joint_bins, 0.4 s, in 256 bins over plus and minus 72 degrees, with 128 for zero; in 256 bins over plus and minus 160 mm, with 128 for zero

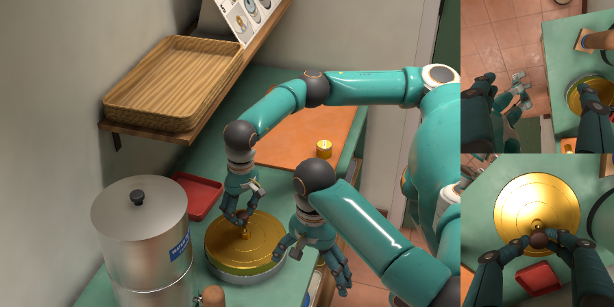R joints 125 20 -71 60 -89 96 -160, 555 98 134, 1 0 -100, 68 74 1, 22, tips 0 -19 145, 12 20 146, -12 20 146. L joints 122 108 -68 124 -65 99 24, 384 338 227, 0 0 -100, 92 -40 0, 126, tips 0 75 145, 12 -74 147, -12 -74 147. Torso joints 344. Camera 372 1083 1087, 16 -78 -61, -99 -16 -6

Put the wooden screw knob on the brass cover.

127 127 127 129 127 127 129 14 128 128 128 128 128 128 128 128 128 128 128 128 128 128 128 128 255 128 128 128 128 128 128 128 128 128 128
